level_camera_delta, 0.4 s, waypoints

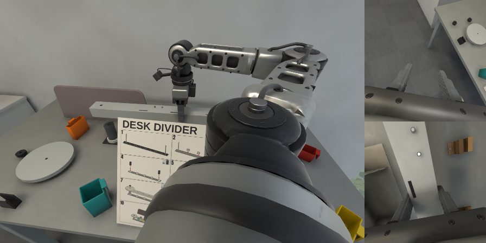R 0 329 467, 1 100 -1, 12 1 99, 50. L -463 185 -168, -43 82 38, 66 0 75, 55. Base. Head -68 38. Camera 1250, 0 62 79, 100 0 0

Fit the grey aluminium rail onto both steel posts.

R500507499500500500488 L500500500 E501500
